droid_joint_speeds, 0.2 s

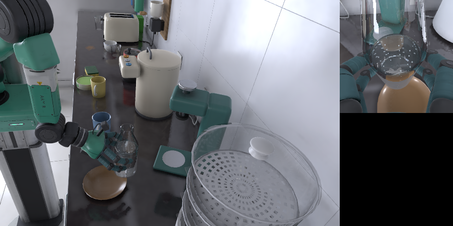R joints -45 46 136 -41 -60 88, 308 444 1001, 5 84 -54, 100 -6 0, 70, tips 18 -44 147, 18 42 146, -18 42 147, -18 -43 146. Torso joints 907. Camera 901 359 1622, -76 29 -58, 27 96 12

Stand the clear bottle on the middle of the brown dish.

[0.55, -0.01, 0.14, -0.64, -0.05, -0.16, 0.56, 0.000, 0.000, 0.000, 0.000, 0.000, 0.000, 0.000, 0.000, 0.000, 0.000, 0.000, 0.000, 0.000]
